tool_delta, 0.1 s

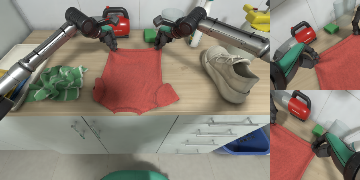R 109 362 523, -21 97 8, -11 -10 99, 0, tips 16 47 122, 24 53 125, 6 53 124, -10 43 56, -22 42 51. L -100 359 521, 22 97 8, -10 11 -99, 0, tips 16 -40 124, 23 -52 125, 8 -53 125, -10 -43 56, -22 -42 51. Base. Head 0 46. Camera 1295, 0 80 61, 100 0 0

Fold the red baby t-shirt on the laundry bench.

R501503503504500501501t501515493i498491496m500492495r500500500l501499501 L497499502496500499500t502479491i498511495m498510495r500500500l500500500 B500500500
